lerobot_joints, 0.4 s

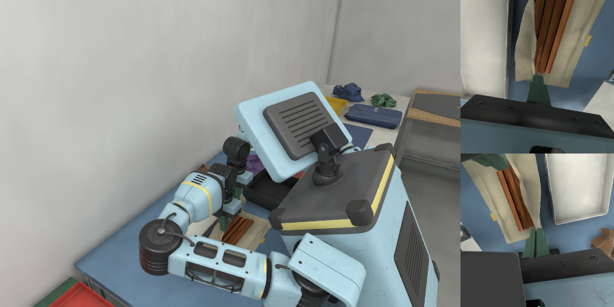R joints 150 21 -109 107 115 -75 -12, 444 -52 111, 0 1 -100, 100 0 0, 2. L joints 131 27 -91 116 100 -90 -2, 414 73 87, 0 0 -100, -100 0 0, 0. Torso joints 362. Base. Camera -28 707 821, 47 -72 -50, -84 -54 -1
{"right_j1.pos": 150.2, "right_j2.pos": 20.8, "right_j3.pos": -109.4, "right_j4.pos": 107.0, "right_j5.pos": 115.4, "right_j6.pos": -74.6, "right_j7.pos": -11.8, "right_grip.pos": 2, "left_j1.pos": 131.1, "left_j2.pos": 27.5, "left_j3.pos": -90.5, "left_j4.pos": 115.9, "left_j5.pos": 100.5, "left_j6.pos": -90.0, "left_j7.pos": -1.8, "left_grip.pos": 0, "t1.pos": 361.9, "forward.pos": 0.0, "left.pos": 0.0, "turn_left.pos": 0.0}

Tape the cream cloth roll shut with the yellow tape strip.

{"right_j1.pos": 150.7, "right_j2.pos": 20.8, "right_j3.pos": -110.0, "right_j4.pos": 114.7, "right_j5.pos": 113.8, "right_j6.pos": -71.0, "right_j7.pos": -5.0, "right_grip.pos": 3, "left_j1.pos": 130.7, "left_j2.pos": 27.3, "left_j3.pos": -90.8, "left_j4.pos": 116.0, "left_j5.pos": 100.1, "left_j6.pos": -89.7, "left_j7.pos": -1.6, "left_grip.pos": 0, "t1.pos": 364.0, "forward.pos": -0.1, "left.pos": 0.0, "turn_left.pos": 0.0}
